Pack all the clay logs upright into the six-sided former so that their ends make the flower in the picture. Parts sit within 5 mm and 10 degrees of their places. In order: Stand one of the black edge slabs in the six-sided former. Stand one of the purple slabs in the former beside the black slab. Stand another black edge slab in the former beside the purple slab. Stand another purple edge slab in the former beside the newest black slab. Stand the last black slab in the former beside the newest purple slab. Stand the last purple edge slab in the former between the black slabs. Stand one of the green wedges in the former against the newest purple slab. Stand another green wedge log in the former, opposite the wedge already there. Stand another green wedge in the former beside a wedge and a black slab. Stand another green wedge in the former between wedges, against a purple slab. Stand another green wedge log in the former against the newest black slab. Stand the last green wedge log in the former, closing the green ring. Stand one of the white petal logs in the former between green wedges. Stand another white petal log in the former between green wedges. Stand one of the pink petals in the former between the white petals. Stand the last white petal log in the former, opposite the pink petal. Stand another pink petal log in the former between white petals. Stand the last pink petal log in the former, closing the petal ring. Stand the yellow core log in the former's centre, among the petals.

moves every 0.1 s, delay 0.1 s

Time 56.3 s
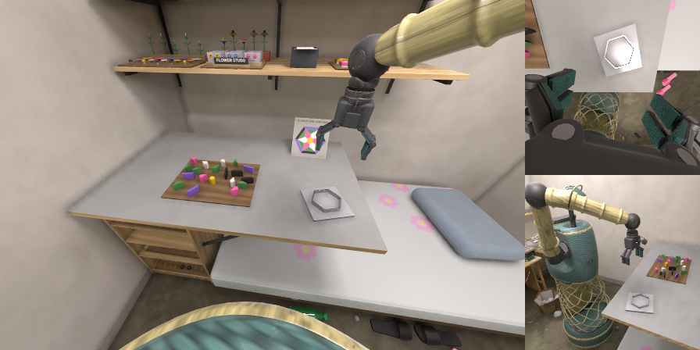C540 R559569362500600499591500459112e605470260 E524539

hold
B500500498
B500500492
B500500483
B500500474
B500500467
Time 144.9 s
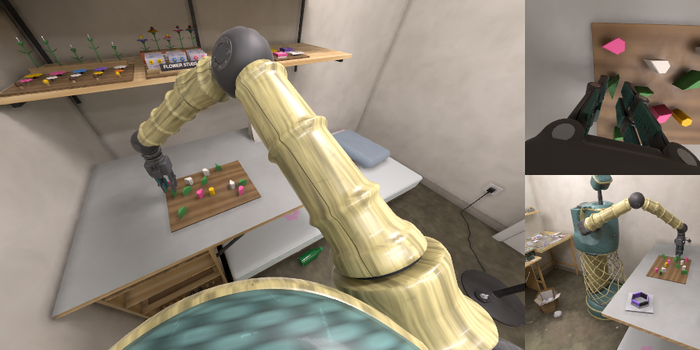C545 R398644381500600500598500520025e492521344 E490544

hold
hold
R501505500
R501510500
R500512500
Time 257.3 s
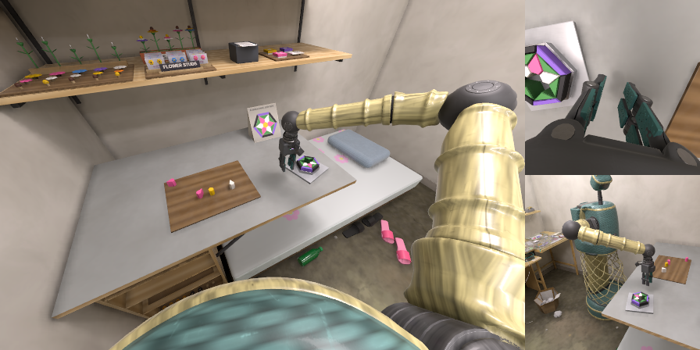C545 R525642411500600500405501469032e620542351 E490544

R446498483500495501500e465495518
R446499483500495500500e464496517
R447499483500496500500e462498517
R446499483499496501500e461497516
R447499483499495501500e460496514
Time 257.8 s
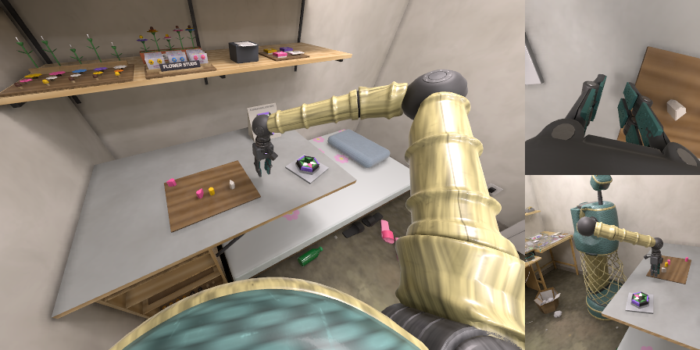C545 R499642403501600500408501462032e603540359 E490544

R447499483500495501500e459498513
R448499483500496500500e459500512
R452500484500496500500e460500510
R457502486500496501500e465501508
R469505490500497501500e475503506
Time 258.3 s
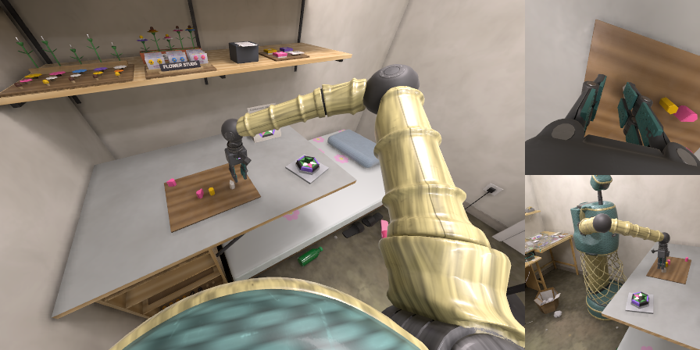C545 R469642394501600499412500453032e577539367 E490544

R482507494e484504504
R492506497e493504502
R498503499
R500501500
hold
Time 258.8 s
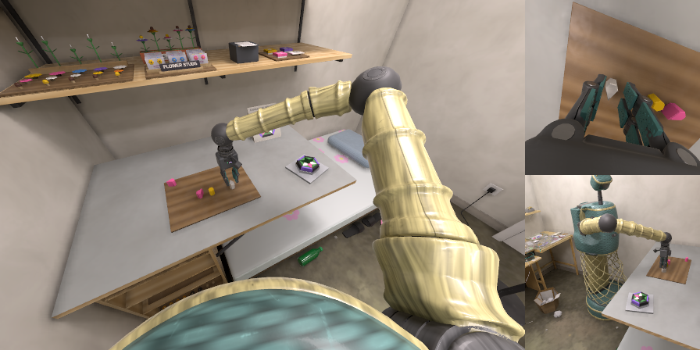C545 R464644392500600500412500452032e572541368 E490544

hold
hold
R501505500
R501509500
R500511500
R500509500
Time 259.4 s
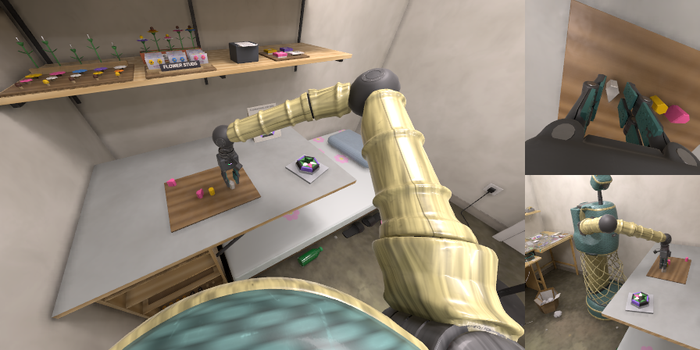C545 R465647392500600499412500452032e572542368 E490544

R500506500
hold
hold
R499500500501500500482
hold
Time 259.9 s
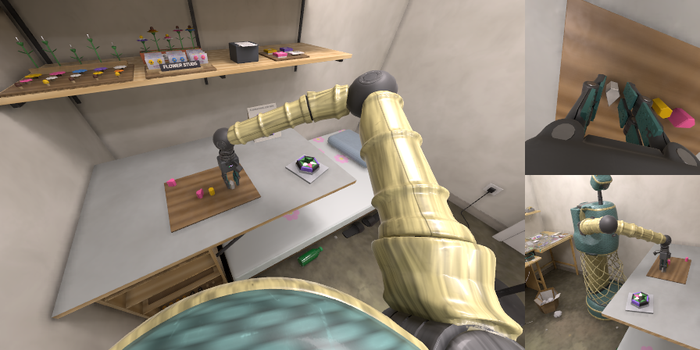C545 R465649393500600500412500452032e571543369 E490544

hold
hold
hold
R500499499500500500494
hold
hold
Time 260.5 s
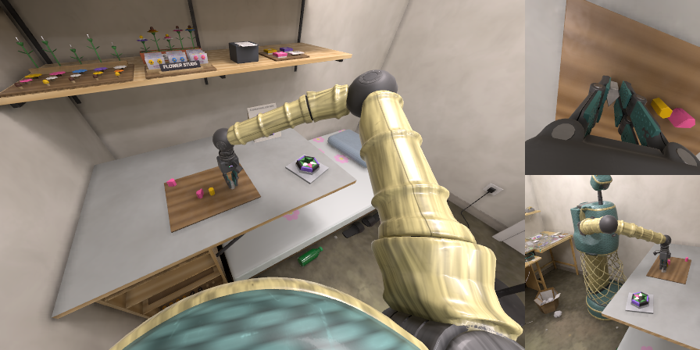C545 R465649392500600500412500452018e571543369 E490544

hold
hold
R499490500
R500479500e505492497
R501472500e507490496
R500473500
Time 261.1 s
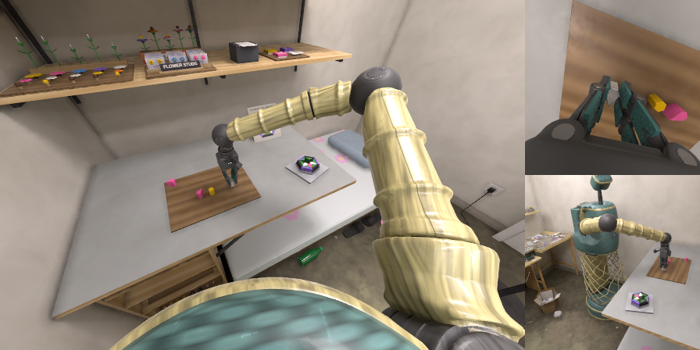C545 R465643393500600500412500452018e572541368 E490544

R499483500
hold
R500500500
hold
R502499501
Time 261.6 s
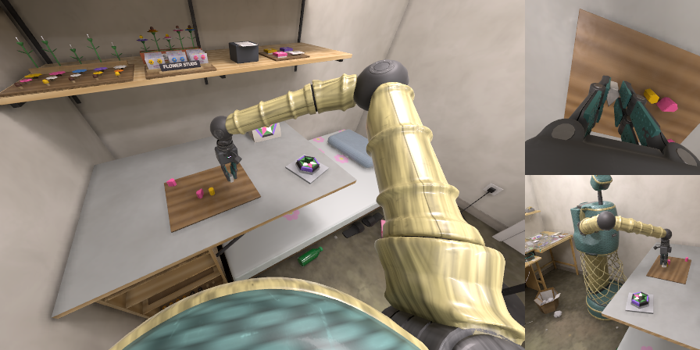C545 R465637393500600500412500452018e573537366 E490544

R514499506500501500500
R529499512500503500500e526502496
R541498517500503500500e535504494
R548499520500503500500e539502491
R550499521500504500500e540501489
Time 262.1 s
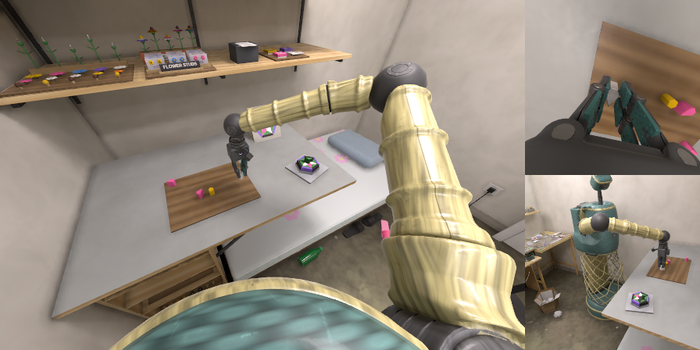C545 R478637398500600500410500455018e583538365 E490544

R551498521500504499500e539502488
R551498521500504499500e535503488
R552499522500504499500e537504486
R551499521500504500500e534504486
R550498521500504500500e532505486
